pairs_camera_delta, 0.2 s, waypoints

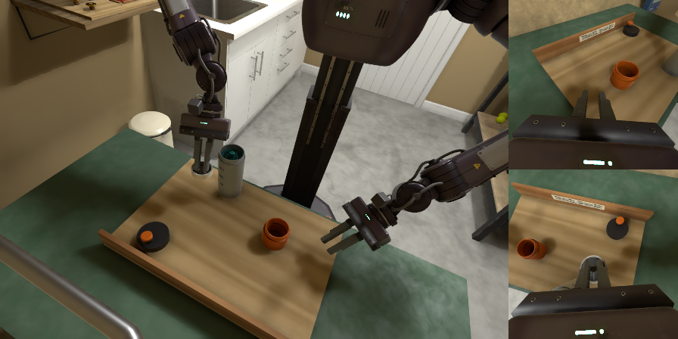R -129 -10 679, -15 96 25, -99 -16 1, 12. L 177 176 650, -81 56 19, -32 -69 65, 20. Base. Camera 644, 10 -70 -70

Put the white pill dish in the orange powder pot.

R: position x=+43 y=+25 z=-22 rotation rx=+0.4 ry=-1.8 rz=-2.0 grip=-3 | L: position x=+0 y=+0 z=+0 | base forward=+0 left=+0 turn_left=+0.0
